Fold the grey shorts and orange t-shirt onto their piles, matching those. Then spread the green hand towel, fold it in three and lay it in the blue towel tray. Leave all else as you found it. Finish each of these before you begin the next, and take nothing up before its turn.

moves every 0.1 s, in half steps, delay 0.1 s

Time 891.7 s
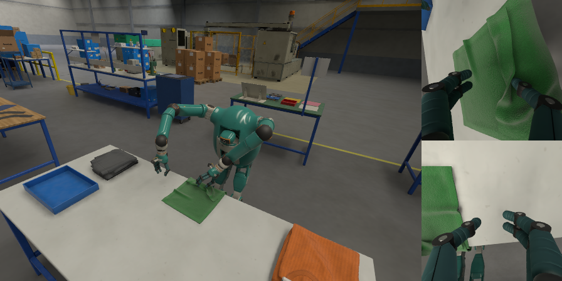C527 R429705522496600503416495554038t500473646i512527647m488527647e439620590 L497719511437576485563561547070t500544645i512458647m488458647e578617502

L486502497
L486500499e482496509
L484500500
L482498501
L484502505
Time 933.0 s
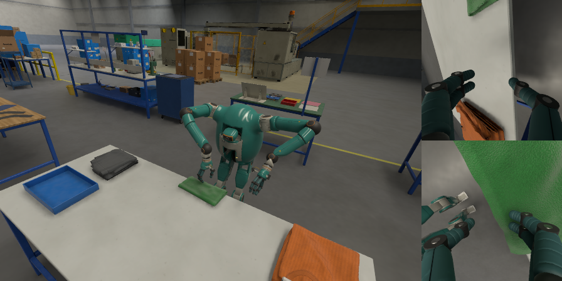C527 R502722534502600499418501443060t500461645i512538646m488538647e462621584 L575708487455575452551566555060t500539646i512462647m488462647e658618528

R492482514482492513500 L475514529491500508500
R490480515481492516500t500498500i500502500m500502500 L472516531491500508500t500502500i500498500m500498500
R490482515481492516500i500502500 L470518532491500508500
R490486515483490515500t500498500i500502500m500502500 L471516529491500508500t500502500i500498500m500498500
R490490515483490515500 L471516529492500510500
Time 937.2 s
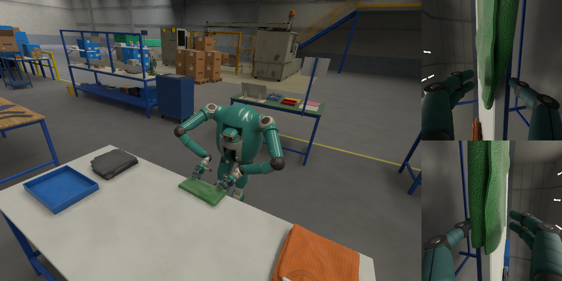C527 R482731541465524409491403477058t500462645i512537646m488537647e448666603 L529731513436524426515597518058t500537645i512463646m488463646e614675517

R500492500502500499500t500511498i500491499m500491499 L500494500t500490498i500508499m500508499
R500494500t500497501i500501501m500500501 L500492500502500499500t500503501i500500501m500500501
R500494500502500499500t500500501i500498501m500498501 L500492500502500499500t500500501i500503501m500502501
R500494500503500498500t500502500i500498500m500498500 L500494500503500498500t500498500i500502500m500502500
R500492500504500500500t500502501i500497500m500497500 L500494500502500496500t500498501i500503500m500503500
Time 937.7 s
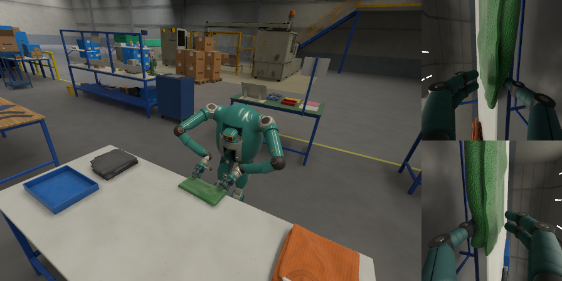C527 R483729541465526410490403476045t500469645i512531646m488531647e447665603 L529729513437526427516597520045t500531645i512469647m488469647e614673516

R500492500504500500500t500506499i500496499m500495499 L500492500502500496500t500495499i500504499m500505499
R500492500505500497500t500502500i500498500m500497500 L500492500503500498500t500488497i500510498m500510498
R499492498505500497500t500505499i500496500m500496499e497482495 L500492500505500497500t500498500i500501500m500501500
R499492498506500499500t500511497i500491498m500491498 L500494500504500495500t500492498i500506499m500506499
R500494500506500499500t500500501i500500501m500499500 L499494498506500494500t500504502i500499501m500499501
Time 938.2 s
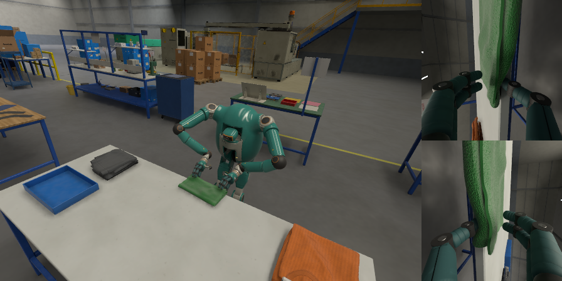C527 R482727541466531411489405471034t500475645i512526646m488526646e446660602 L529727513438530428519595523030t500523644i512476645m488476645e615671515

R500494500505500497500t500507499i500495499m500494499 L499492498507500496500t500497500i500503500m500503500e498480492
R499492498507500496500t500496502i500501501m500501501 L499492498507500496500t500503502i500500501m500500501
R498492497510500497500t500503499i500497499m500498500 L499494498506500494500t500496500i500503500m500503500
R499494498510500497500t500509497i500492498m500493498 L496492498506500494500t500501501i500501501m500500501
R499494498508500498500t500516494i500487497m500488497 L496492498506500494500t500496499i500503500m500503500
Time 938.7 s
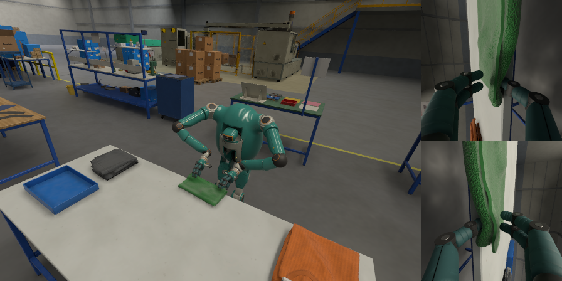C527 R482726540467538414486408464026t500479644i512522646m488521646e444656602 L529726513439537430524593528027t500522645i512478646m488478646e614666513

R498494497508500498500t500515495m500489497 L498494497508500493500t500501501i500500501m500500501
R497492495510500497500t500508498 L497494495508500493500m500499500
R497494495510500497500t500502501i500497500m500497500 L497494495509500495500t500498500i500502500m500502500
R497494495508500498500t500500501i500498500m500498500 L497494495507500496500t500499500i500501500m500501500
R497496495507500496500t500498502i500500501m500500501 L497496495506500494500
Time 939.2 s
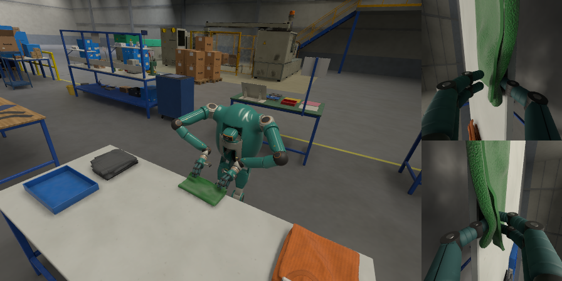C527 R482724540468546417484411457007t500490642i512514644m488514644e443651603 L528724512442545433529589535025t500521645i512479647m488479646e615662512

R496496493509500495500t500494502i500503501m500503501 L497496495508500493500i500501500
R496498493510500497500t500491503i500505502m500505502e499476494 L496496493508500493500m500501500
R499498494508500498500t500492502m500505501 L496496493506502494500
Rm500504501
R499498498502500499500 L499500498502500499500
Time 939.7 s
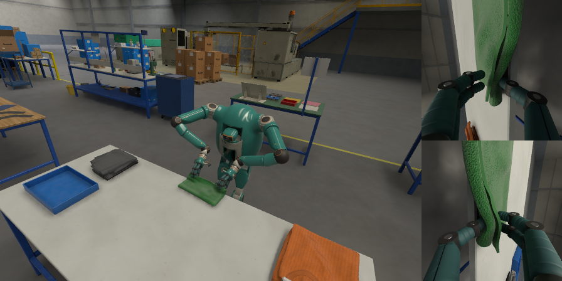C527 R481723538469553421481415451021t500481645i512518647m488518646e443647602 L527723510444552436534585539023t500521645i512481647m488480646e614658511

hold
hold
hold
hold
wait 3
L498498497
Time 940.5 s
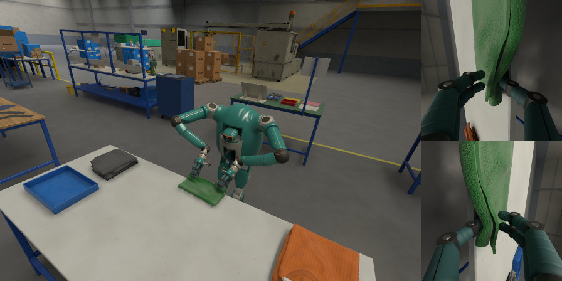C527 R481723538470553421481415451023t500479645i512519647m488519646e442647602 L527723510444553436534585540023t500521645i512481647m488481646e614658511

R500500500501500502500 L494498494e492492498
L495498491
L496500493
L496500493
Rt500503500i500498500m500497500 L496500493t500497500i500503500m500503500
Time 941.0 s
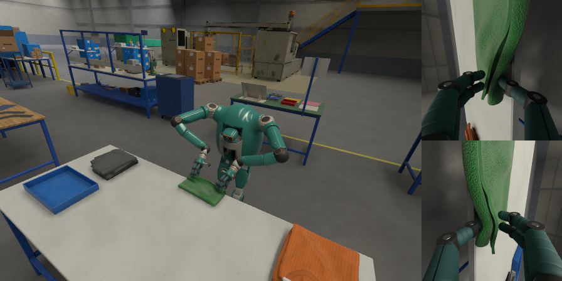C527 R481723538469553421481415450023t500479645i512519647m488519646e443646602 L526723509444553436534585540023t500521645i512481647m488481646e613656510

R501502502t500506498i500495498m500496499 L498502497t500490497i500508498m500507498
R502504503t500503500i500496500m500497500 L501504502t500479491i500516494m500516494
R500504504t500504499i500497499m500497499 L502506503t500471484i500523489m500523490
R499504503t500513495i500490497m500490497 L504506502t500477487i500519491
Rt500502500i500498500m500498500 Lt500481490i500516494m500515494
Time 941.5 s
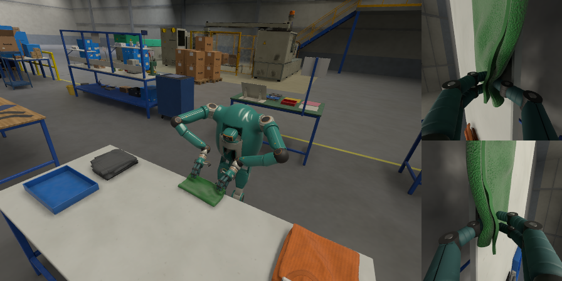C527 R481724539469553421481415450010t500486644i512513646m488514645e443647602 L526724509444553436534585540003t500509642i512490644m488490643e614657511

Rt500511496i500491497m500491497 L500500500t500483492i500514495m500513495
R502500499t500519491i500484494m500485494 Lt500481490i500516494m500515494
Rt500525485i500479490m500479490 Lt500478488i500518492m500517493
Rt500524486 Lt500477487i500519491m500518492
Rt500524486i500480491m500480491 Lm500518492
Li500519491m500519491
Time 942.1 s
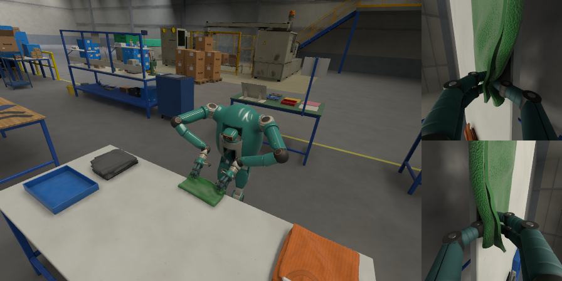C527 R481724539469553421481415450002t500491643i512508645m488510645e443647602 L526724509444553436534585540002t500509643i512490644m488490644e614657511

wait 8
R497492499 L499492498501500497500
R496482498502500499500 L497484495
R494472494503500498500 L495474491503500498500
R492468491505500497500e494460506 L497470490505500497500t500477486
R492460486505500497500i500481490e494452506 L495460487504500495500
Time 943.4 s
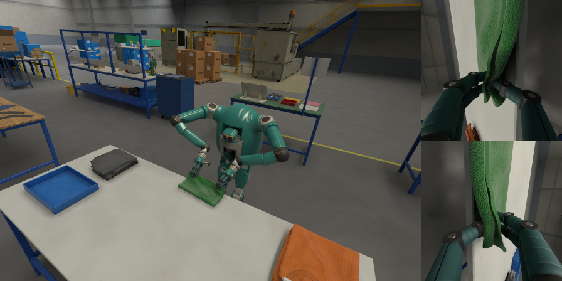C527 R480720538470555422481416449002t500491643i512508645m488510645e441642603 L525720507445555437536584541002t500509643i512490644m488490644e614652510

R491458485505500497500e493452509 L492458484506500494500
R488460484505500497500e493454509 L490458483506500494500
R487460482505500497500 L490456480504498495500
R486462480506500499500 L489458481505500497500e498456497
R485460479506500499500 L489458478505500497500
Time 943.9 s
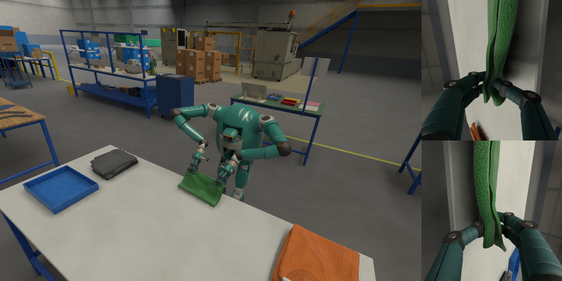C527 R477709533472559425478420445002t500491643i512508645m488510645e440630605 L523709503448560439539580545002t500509643i512490644m488491644e614641509

R484462477505500497500 L488458477502500496500
R485462474505500497500 L487458478502500496500
R485464474506500499500e506460506 L487460478505500497500
R486464476e508460502 L487460475505500497500
R486464476502500499500t500525485 L486460476i500519491
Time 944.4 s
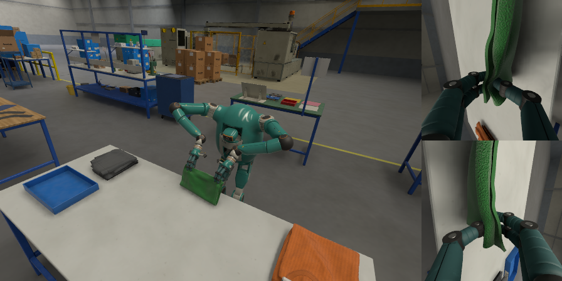C527 R473699527473564428477423441002t500490643i512508645m488510645e441619607 L520698497450564442542577548002t500509643i512490644m488491644e614630509

R484466477503500498500 L487464478501500497500
R484460473 L486458476501500497500
R484464473 L486460476e496468505
R484466473502500499500 L486464476502500499500e493470504
R484464473 L486464473
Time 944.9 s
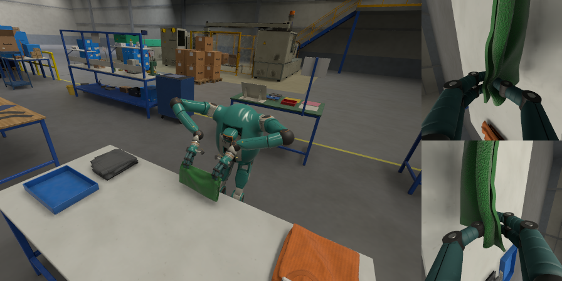C527 R469689520473565429476424439001t500490643i512508645m488510645e442612609 L516687490451566443543575549002t500509643i512490644m488491644e613623510

R484466473503500501500 L485466474502500499500
R483464471 L484462473
R483466471502500499500e512476497 L484464473502500499500
R483468471e512476497 L484466473
R483468471 L484466473
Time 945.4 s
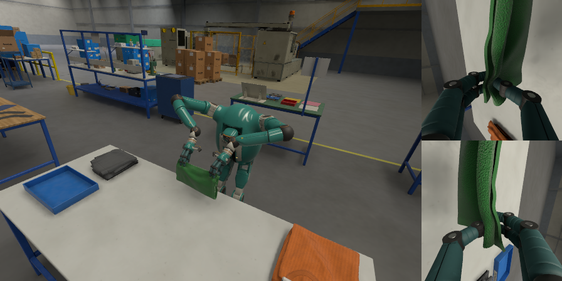C527 R464680512473567430476425438001t500490643i512508645m488510645e445606609 L511678483452567444544574551002t500509643i512490644m488491644e611618511

R483472471 L483470471
R481468469 L481468469
R481468469 L481470469
R481472472 L483474471
R485478474 L485478474
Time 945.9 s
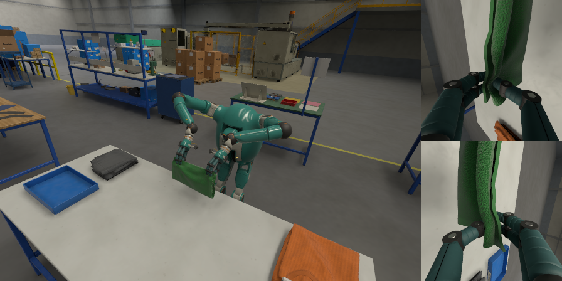C527 R459672504474567430476425438001t500490643i512508645m488510645e447603607 L506670475452567444544574551002t500509643i512490644m488491644e607615511

R488482479 L488482479e486488504
R492488486 L492486486
R496492493 L498492492
hold
R500500500
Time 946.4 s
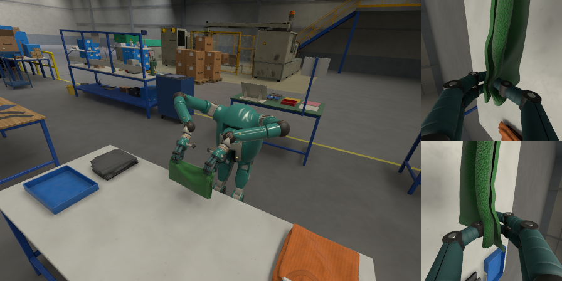C527 R457668499474567430476425438001t500490643i512508645m488510645e448603606 L504666471451567444544574551002t500509643i512490644m488491644e605614512

hold
L500500500
hold
hold
hold
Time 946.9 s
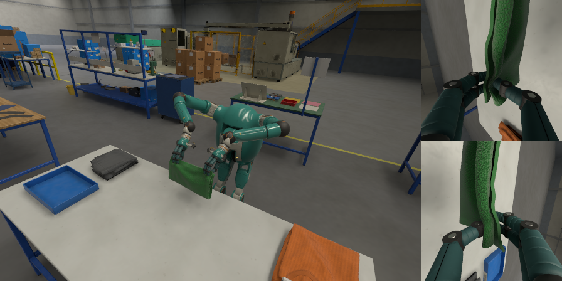C527 R457668499473567430476425438001t500490643i512508645m488510645e448603606 L504666471451567444544574551002t500509643i512490644m488491644e605614512

hold
hold
hold
hold
hold
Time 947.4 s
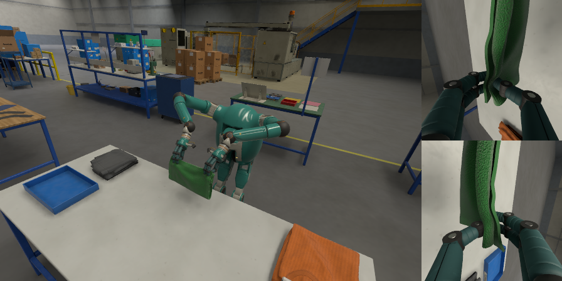C527 R457668500473567430476425438001t500490643i512508645m488510645e448603606 L504666471452567444544574551002t500509643i512490644m488491644e605614512

B501499500
B501497500
B502495500
B502493500
B503492500
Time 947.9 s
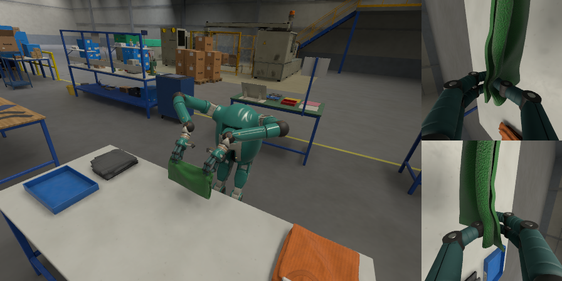C527 R455668500473567430476425438001t500490643i512508645m488510645e446603606 L502666471451567444544574551002t500509643i512490644m488491644e603614512

B504490500
B505487500
B505485500
B506484500
B507482500
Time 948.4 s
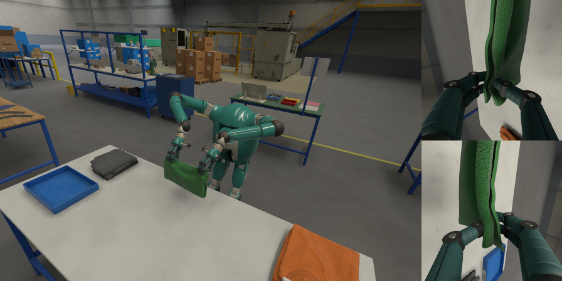C527 R447668501473567430476425438001t500490643i512508645m488510645e438603608 L494666473451567444544574550002t500509643i512490644m488491644e596614513

B507480499
B508479499
L498500501 B508477500
B509476500
B510474500
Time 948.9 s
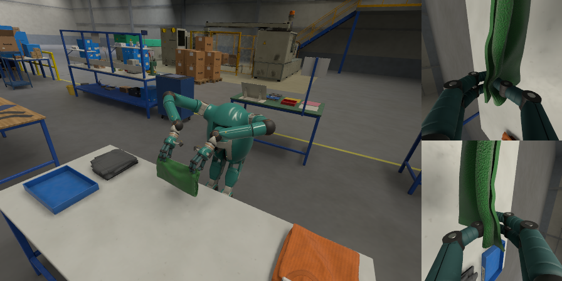C527 R435668504473567430476425438001t500490643i512508645m488510645e426603610 L482666475451567444544574550002t500509643i512490644m488491644e583614516

B510472500
B511471500
B511470499
B512468499
B512467500
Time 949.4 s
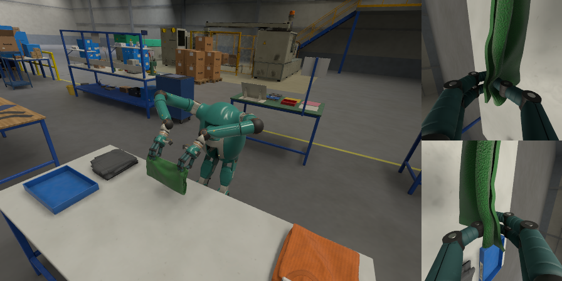C527 R418668507473567430476425438001t500490643i512508645m488510645e409603613 L465666478451567444544574550002t500509643i512490644m488491644e566614519

B512466500
B513465500
B513464500
B514463500
B514462499
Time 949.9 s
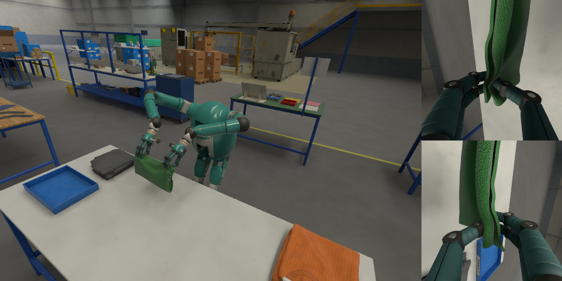C527 R397668511473567430476425438001t500490643i512508645m488510645e389603617 L445666482451567444544574550002t500509643i512490644m488491644e546614523

B514462499
B514461500
B515460500
B515460500
B515460499
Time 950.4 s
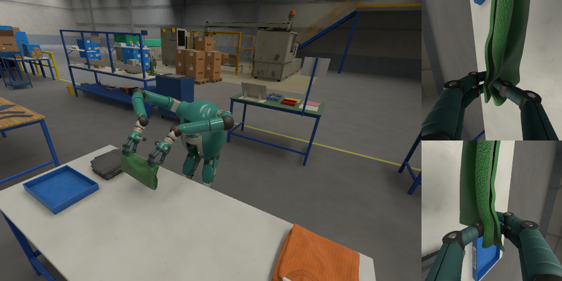C527 R375668515473567430476425438001t500490643i512508645m488510645e366603622 L422666486451567444544574550002t500509643i512490644m488491644e523614527

B515459499
B515459500
B515459500
B515460500
B515460499
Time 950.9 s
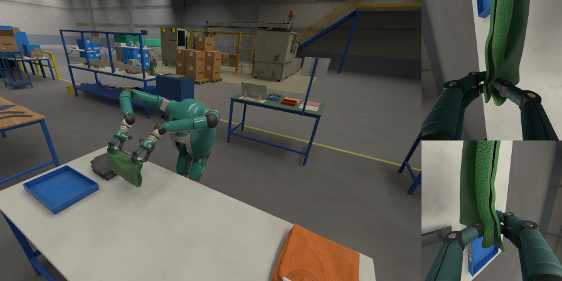C527 R351668520473567430475425438001t500490643i512508645m488510645e343603626 L398666491451567444544574550002t500509643i512490644m488491644e500614531

B514460499
B514460500
B515460500
B515461500
B514462499
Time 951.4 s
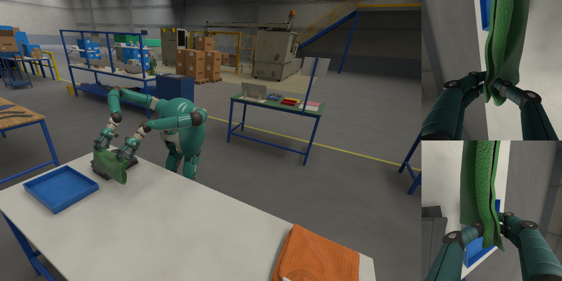C527 R328668524473567430475425438001t500490643i512508645m488510645e320603631 L375666495451567444544574550002t500509643i512490644m488491644e477614535

B514462499
B514463500
B513464500
B513464500
B512466500
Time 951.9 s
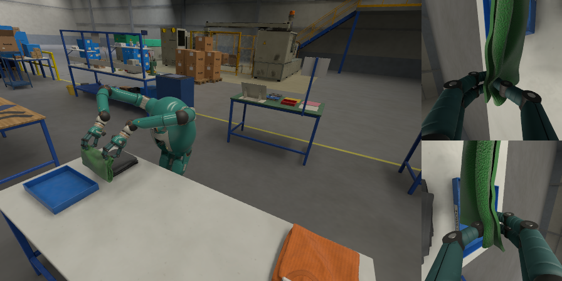C527 R307669529473567431475425438001t500490643i512508645m488510645e299603635 L354666500451567444544574550002t500509643i512490644m488491644e456614539

B512467500
B512468499
B512469499
B511471500
B510472500
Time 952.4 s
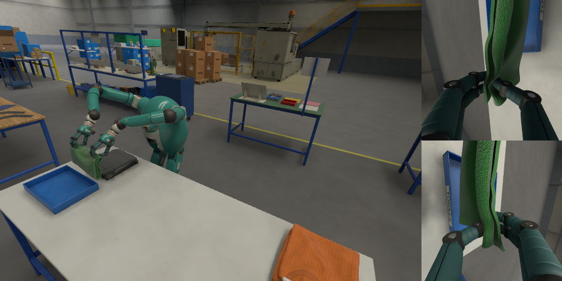C527 R288669532473567431475425438001t500490643i512508645m488510645e281603639 L335666503451567444544574550002t500509643i512490644m488491644e437614543

B509474500
B509475500
B509477500
B508479499
B507480499
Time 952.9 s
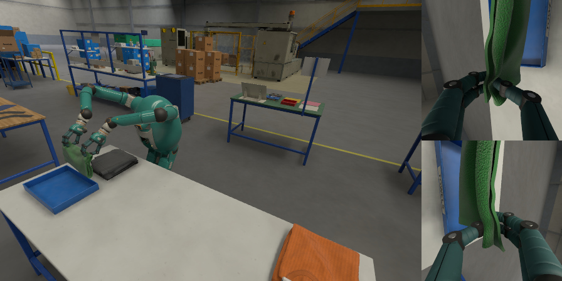C527 R274669535473567431475425438001t500490643i512508645m488510645e267603642 L321666506451567444544574550002t500509643i512490644m488491644e424614546

B506482500
B506484500
B506486500
B505487500
B504489500
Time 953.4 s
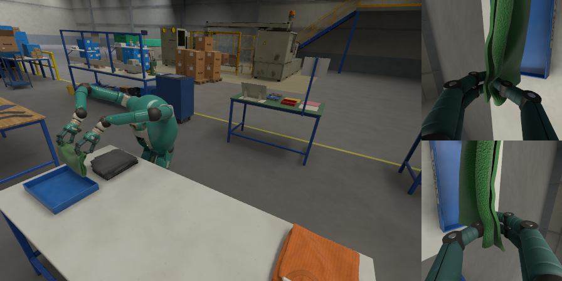C527 R266669537473567431475425438001t500490643i512508645m488510645e258603643 L312666508451567444544574550002t500509643i512490644m488491644e415614547

B503491500
B502493500
B502495500
hold
hold
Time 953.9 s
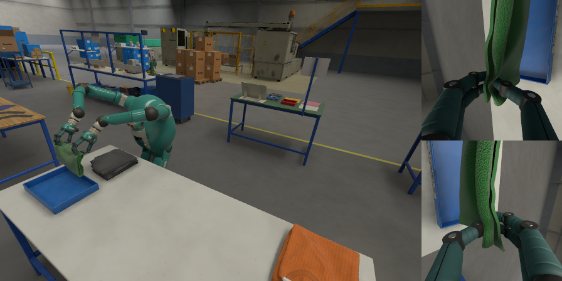C527 R262668538473567431475425438001t500490643i512508645m488510645e255603644 L309666508451567444544574550002t500509643i512490644m488491644e411614548

hold
hold
hold
hold
hold
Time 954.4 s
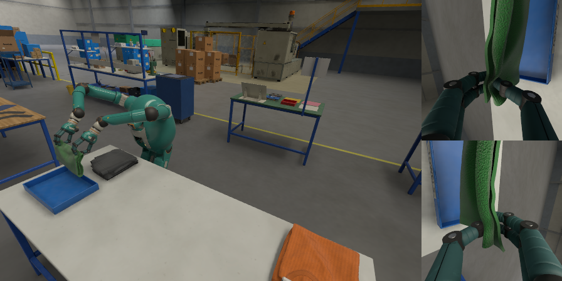C527 R262668538473567431475425438001t500490643i512508645m488510645e255603644 L309666508451567444544574550002t500509643i512490644m488491644e411614548

hold
hold
hold
hold
hold
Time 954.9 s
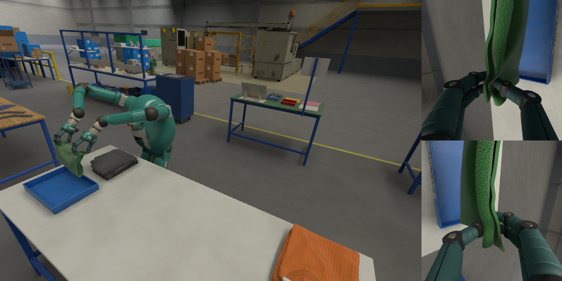C527 R262668538473567431475425438001t500490643i512508645m488510645e255603644 L309666508451567444544574550002t500509643i512490644m488491644e411614548

hold
hold
hold
hold
hold
R497500495 L497502495
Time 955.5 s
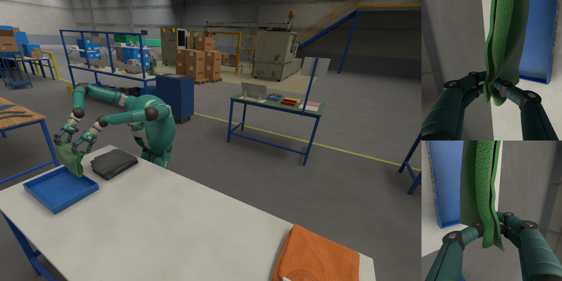C527 R262668538473567431475425438001t500490643i512508645m488510645e255603644 L309666508451567444544574550002t500509643i512490644m488491644e411614548

R493502488 L493502488
R486504481498500501500 L490504483498500501500
R483504476 L485506479
R482506471497500502500 L483508476497500502500
R480508468 L482510474
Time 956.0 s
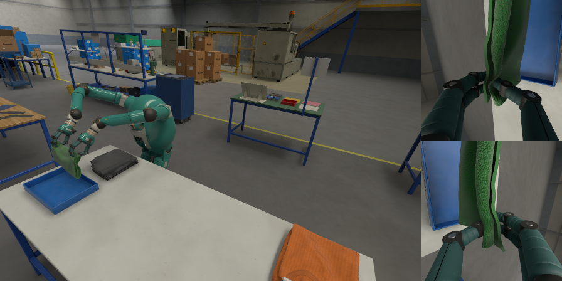C527 R258669532472565430476424439001t500490643i512508645m488510645e256606641 L306667503450566443544576549002t500509643i512490644m488491644e408616548

R478510469497498502500 L482512471498500504500
R479510470496498500500 L482512471498500504500
R479510470496500500500e509516480 L483514473497500502500
R481512469497500502500e512514478 L483512476497500502500
R481512469497500502500 L486514473
